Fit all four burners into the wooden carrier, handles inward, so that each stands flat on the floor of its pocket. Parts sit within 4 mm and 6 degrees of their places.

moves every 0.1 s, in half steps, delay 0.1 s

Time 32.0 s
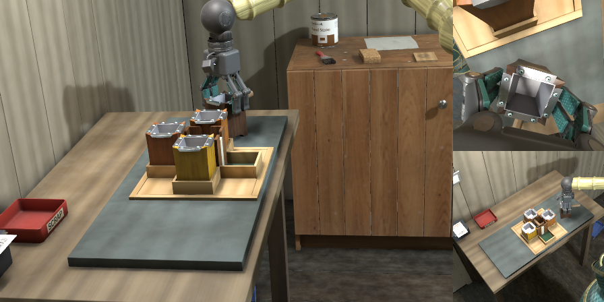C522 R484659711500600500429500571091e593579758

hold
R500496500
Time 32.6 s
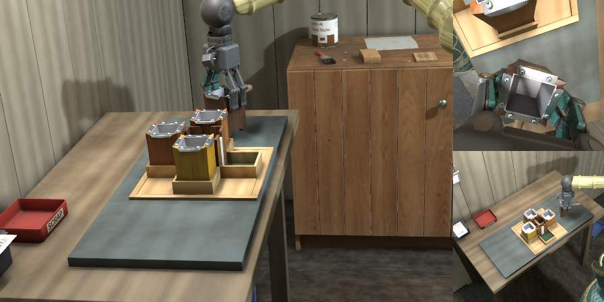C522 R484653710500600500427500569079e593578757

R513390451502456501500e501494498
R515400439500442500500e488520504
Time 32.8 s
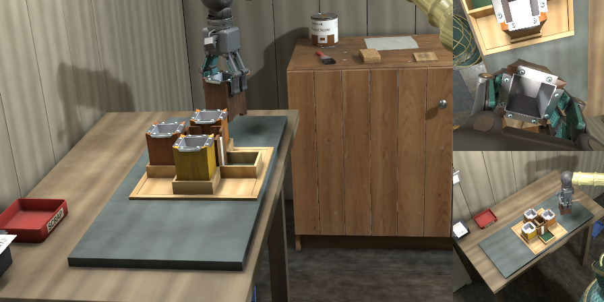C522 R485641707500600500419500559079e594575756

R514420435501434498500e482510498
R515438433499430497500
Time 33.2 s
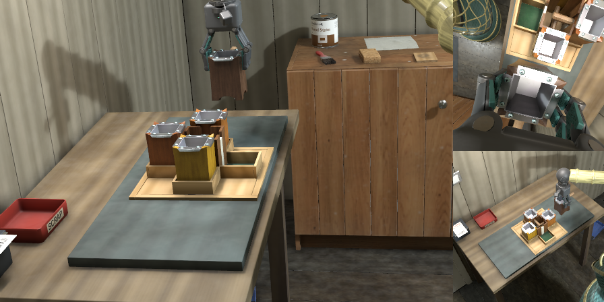C522 R488625693501600500401501512079e591575755

R515468427501432498500e476476479
R513476426499432496500e470478477
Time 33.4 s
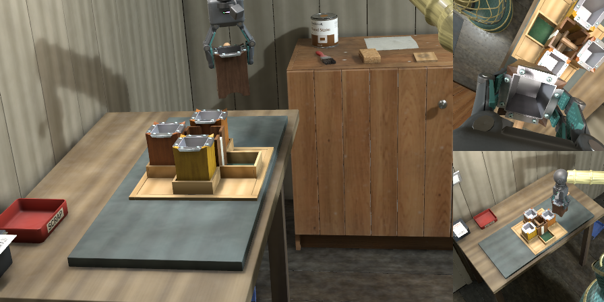C522 R490621684501600501401501486079e589571753

R512484428502430494500e469472472
R513488426501430496500e467476472
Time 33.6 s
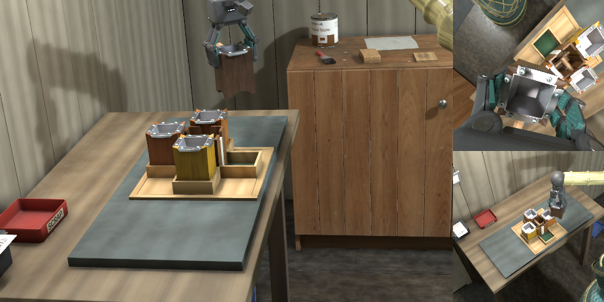C522 R492619677503600502408503460079e586568750

R516492425501430496500
R515500427503430497500
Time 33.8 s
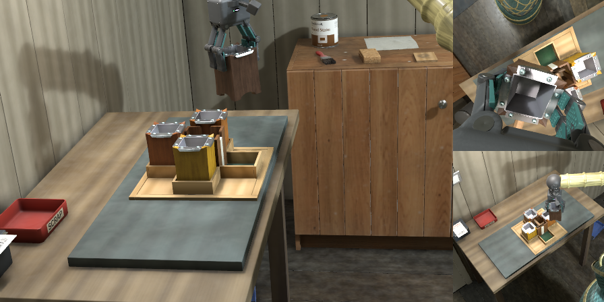C522 R493618668504600503422505437079e582565747

R512514428503430499500
R512530430501432498500
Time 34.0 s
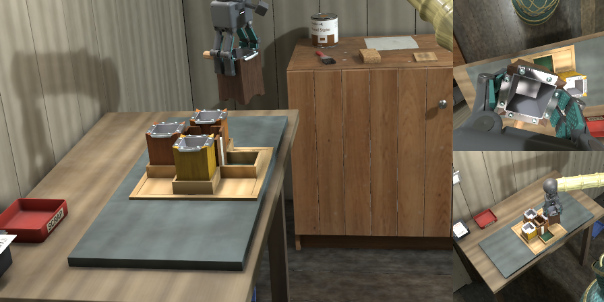C522 R495619661504600506442507419080e579562743

R506560441501442498500
R497588453500452500500
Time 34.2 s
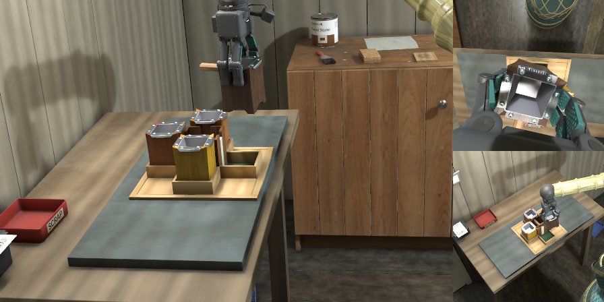C522 R496623653503600507465508407080e575561740

R488598475500472500500
R486592491500488500500
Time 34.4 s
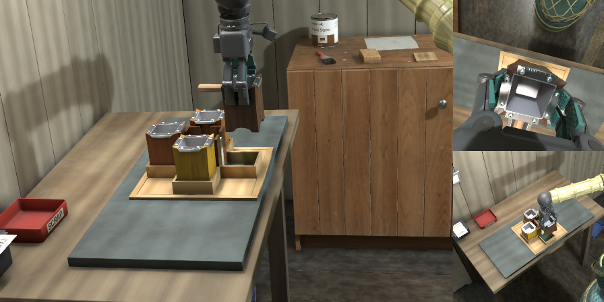C522 R495634649502600508480508402080e570562738

R489566500
R493538502
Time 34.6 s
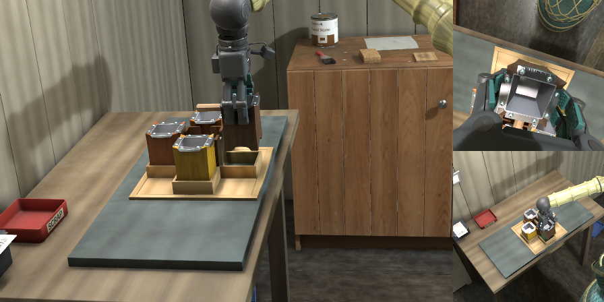C522 R494643648502600508483509402080e566564737

R497518501
R500506500
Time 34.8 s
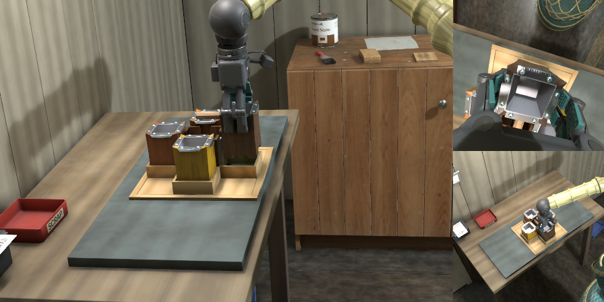C522 R493647648502600508483508402080e565565736

hold
R501498498
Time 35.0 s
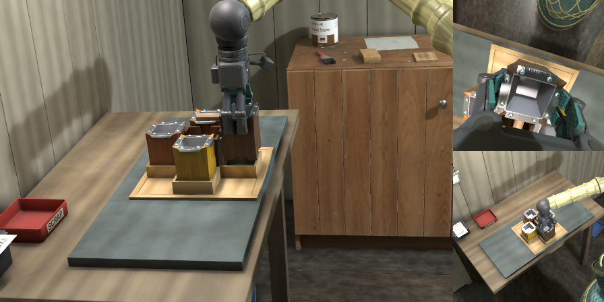C522 R493647649502600508482508402079e565566737

hold
hold
R492504499
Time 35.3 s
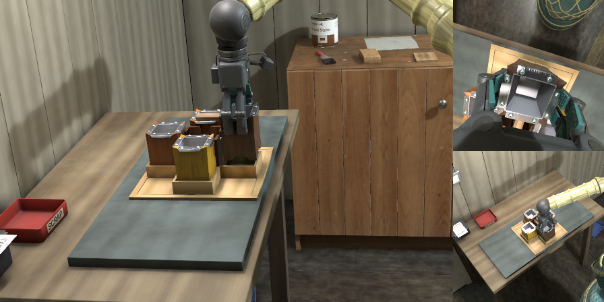C522 R493647648502600508482508402079e565566736

R485508501
R488512498
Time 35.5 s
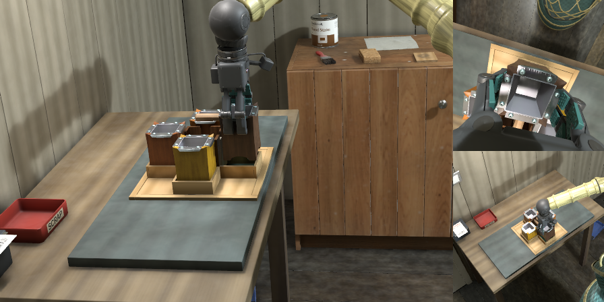C522 R492648648502600508482508402079e564566736

R496512494
R498512493
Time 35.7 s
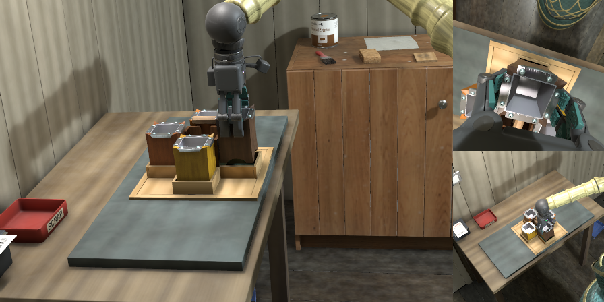C522 R491649648502600508482508402079e563566735

R500512494497500501500
R502518501493500502500
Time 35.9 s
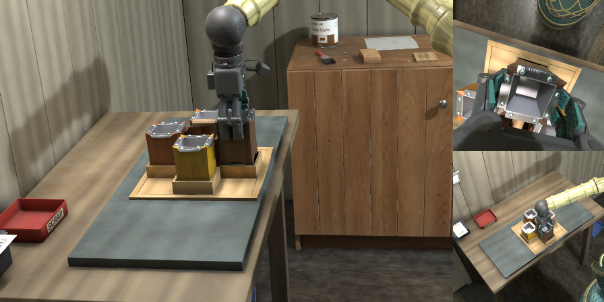C522 R490651648502600508482508402079e562566735

R504522508489500502500
R503524510489500502500e513536530
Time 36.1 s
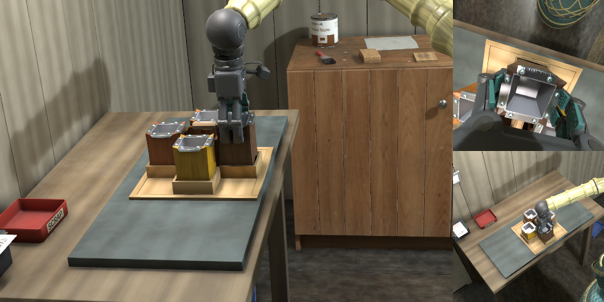C522 R491652648501600506482507402080e563567736

R504522508491500501500
R503516503
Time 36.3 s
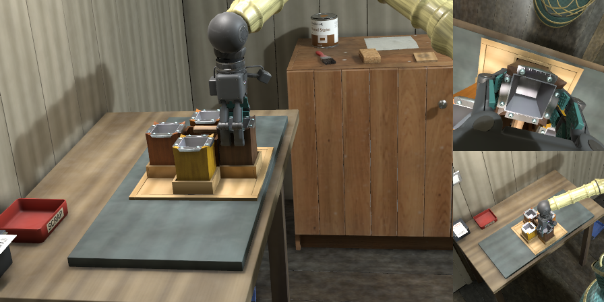C522 R491655649500600502482502402080e564571739

R501506498
R501500498
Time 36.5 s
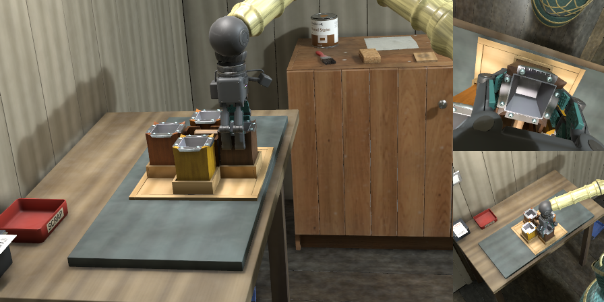C522 R491658650500600500482500402080e565573741

hold
hold
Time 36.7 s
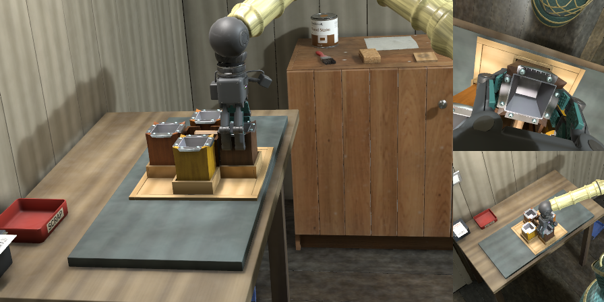C522 R491658649500600500482500402080e565573741

R501500498502500501518
R501498498
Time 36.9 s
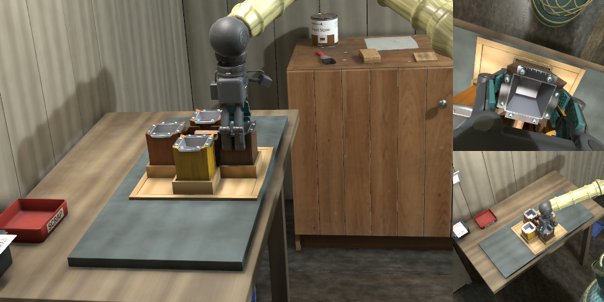C522 R491658649500600499482499402080e565573741

hold
R500494500
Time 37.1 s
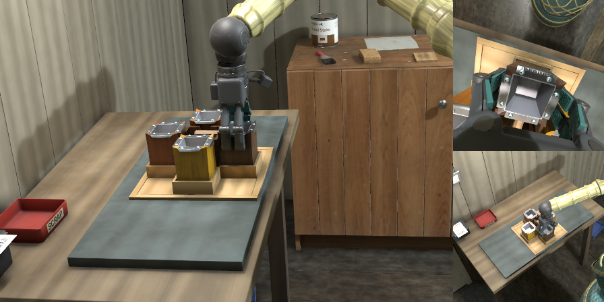C522 R491658649500600500482500402095e565573741

R500486500
R501472498
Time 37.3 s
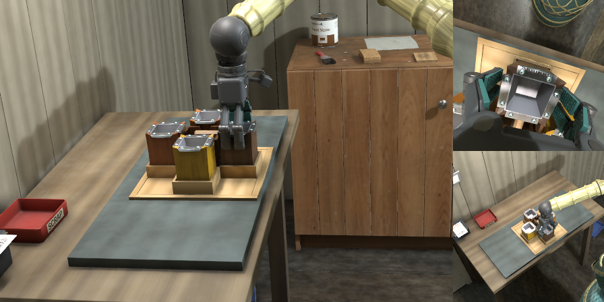C522 R491657649500600500482500402098e565573740

R501446498
R501424498e516482501
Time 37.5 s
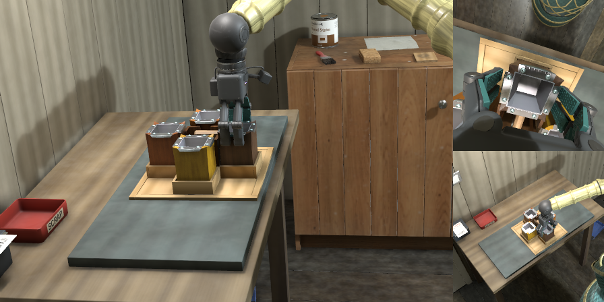C522 R491654650500600500482500402098e566572740

R501410498
R503410499
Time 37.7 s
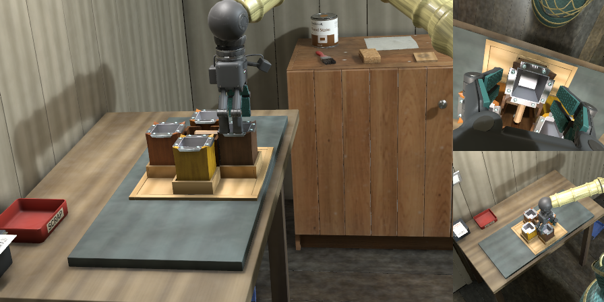C522 R491646649500600500482500402098e568569740

R501420498
R501434498
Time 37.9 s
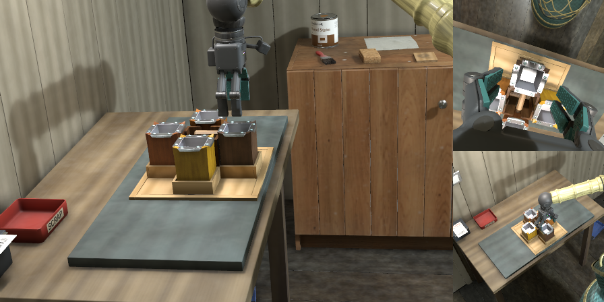C522 R491636650500600500482500402098e570566740

R500456500
R500474500
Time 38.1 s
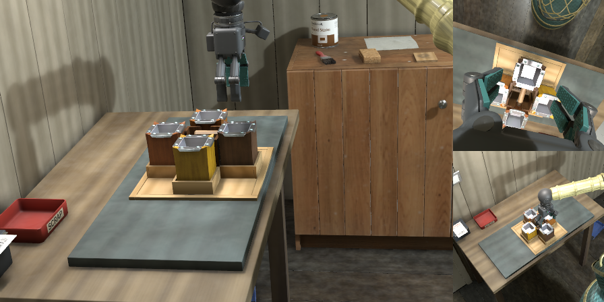C522 R491629649500600500482500402098e571564739

hold
R501498498
